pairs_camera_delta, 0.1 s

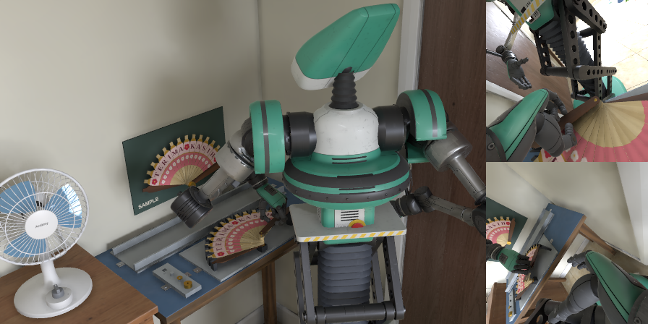R 363 179 1722, -94 35 -6, -2 12 99, 96, tips 15 -12 123, 21 106 124, 4 106 125, -13 107 122, -28 104 102. L 101 209 1806, 4 91 40, -81 -20 55, 9, tips 18 -29 107, 18 -63 108, 6 -44 68, -10 -41 61, -22 -40 55. Base. Camera 1015, -6 -91 -42

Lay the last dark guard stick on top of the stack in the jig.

R: position x=+0 y=+0 z=+0 rotation rx=+0.0 ry=-0.1 rz=-0.1 index index_x=+0 index_y=+0 index_z=+0 ring ring_x=+0 ring_y=+0 ring_z=+0 | L: position x=+0 y=+2 z=+1 rotation rx=-0.3 ry=+0.2 rz=+0.2 grip=-2 thumb thumb_x=-1 thumb_y=-1 thumb_z=-2 index index_x=+0 index_y=+2 index_z=-2 middle middle_x=+0 middle_y=+0 middle_z=+0 ring ring_x=+0 ring_y=+0 ring_z=+0 little little_x=+0 little_y=+0 little_z=+0 | base forward=+0 left=+0 turn_left=+0.0
